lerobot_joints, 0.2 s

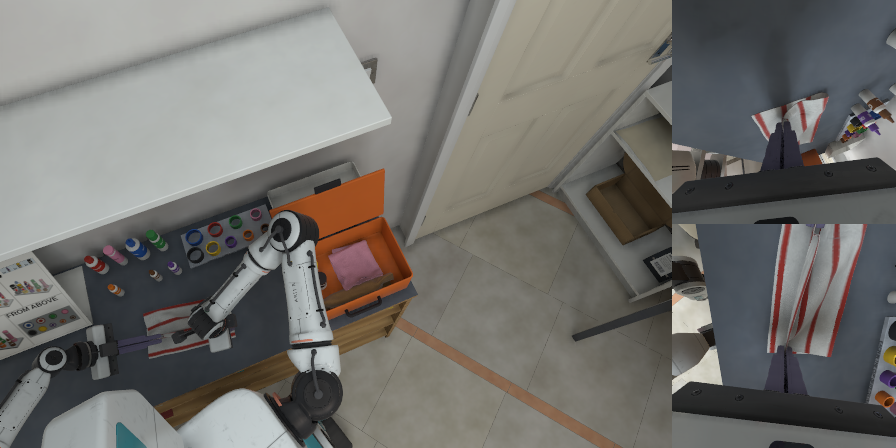R joints 101 34 -127 124 71 -64 31, 368 -163 27, 14 -7 -99, 89 -44 15, 2. L joints 79 30 -109 76 139 -48 76, 471 14 30, -17 -69 -70, 87 -44 22, 2. Torso joints 356. Base. Camera -13 -242 1281, 31 -26 -91, -65 -76 -1
{"right_j1.pos": 101.0, "right_j2.pos": 33.7, "right_j3.pos": -127.4, "right_j4.pos": 124.2, "right_j5.pos": 70.9, "right_j6.pos": -63.7, "right_j7.pos": 30.8, "right_grip.pos": 2, "left_j1.pos": 79.5, "left_j2.pos": 30.3, "left_j3.pos": -109.3, "left_j4.pos": 76.3, "left_j5.pos": 138.9, "left_j6.pos": -47.8, "left_j7.pos": 75.6, "left_grip.pos": 2, "t1.pos": 356.0, "forward.pos": 0.0, "left.pos": 0.0, "turn_left.pos": 0.0}

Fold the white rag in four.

{"right_j1.pos": 99.2, "right_j2.pos": 33.8, "right_j3.pos": -127.0, "right_j4.pos": 123.6, "right_j5.pos": 69.3, "right_j6.pos": -63.8, "right_j7.pos": 31.1, "right_grip.pos": 2, "left_j1.pos": 78.6, "left_j2.pos": 30.0, "left_j3.pos": -109.2, "left_j4.pos": 75.7, "left_j5.pos": 138.7, "left_j6.pos": -47.7, "left_j7.pos": 75.1, "left_grip.pos": 2, "t1.pos": 358.9, "forward.pos": 0.0, "left.pos": 0.0, "turn_left.pos": 0.0}
